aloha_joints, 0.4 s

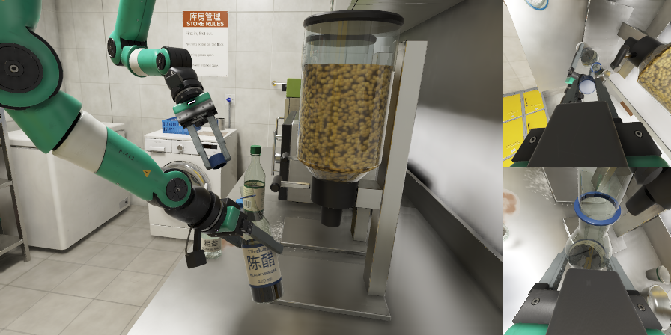R joints -42 -5 57 -15 -2 -14, 268 38 107, 58 51 -64, 81 -46 37, 62. L joints -36 -44 133 1 -50 137, 162 78 272, 50 -38 -78, 86 29 42, 30. Torso joints 593. Base. Camera 331 -521 431, -15 95 -27, 99 17 3
[-0.634, -0.765, 2.324, 0.010, -0.875, 2.398, 0.38, -0.731, -0.090, 1.002, -0.255, -0.038, -0.240, 0.77, 0.593, 0.000, 0.000, 0.000]

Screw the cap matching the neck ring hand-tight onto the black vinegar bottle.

[-0.637, -0.743, 2.288, 0.008, -0.862, 2.456, 0.00, -0.676, -0.139, 1.084, -0.015, -0.086, -0.816, 0.65, 0.593, 0.000, 0.000, 0.000]
